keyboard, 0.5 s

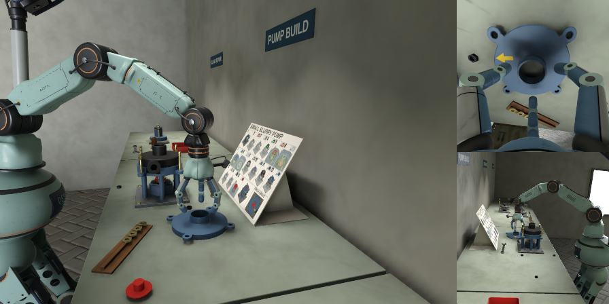R -82 338 795, 1 100 0, 0 0 -100, 80, tips 0 -48 147, 41 24 147, -42 24 146. Base. Camera 1258, 0 22 98, 100 -1 0

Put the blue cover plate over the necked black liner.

> a1 f33 w1
